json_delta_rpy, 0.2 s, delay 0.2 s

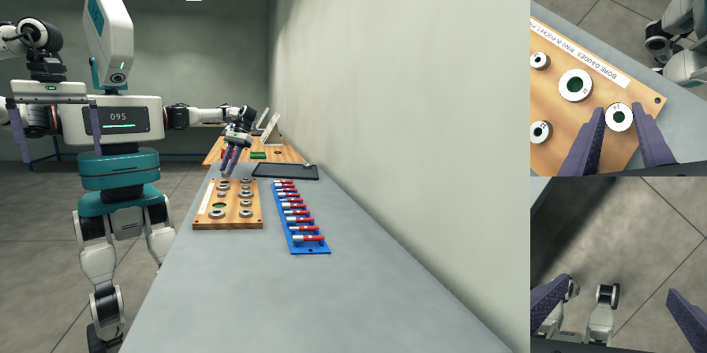R 420 -160 226, 0 0 -100, 0 -100 0, 128. L 251 360 72, 9 -49 -87, -98 -18 1, 36. Base. Camera 1215 -134 367, -78 56 -29, 58 81 2

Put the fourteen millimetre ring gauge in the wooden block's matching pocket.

{"left": {"position": {"x": -0.5, "y": -1.0, "z": -1.9}, "grip": 0.21}}
